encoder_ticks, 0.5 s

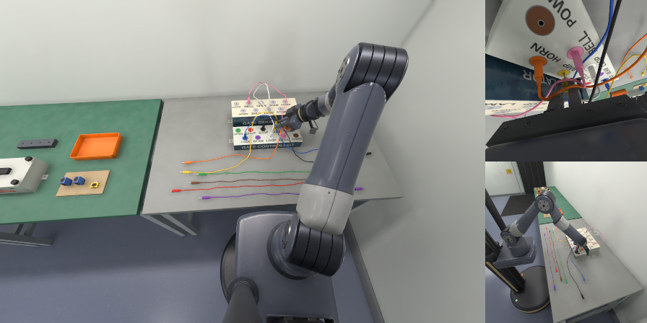R joints 16 56 81 54 54 -123, 588 5 80, 23 62 -75, -94 34 -1, 11. Torso joints 531. Base. Camera 8 155 740, 49 1 -87, 3 -100 0
2226,2687,2966,2666,2664,644,11,531,0,0,2048

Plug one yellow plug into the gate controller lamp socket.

2227,2695,2966,2673,2660,634,0,531,0,0,2048
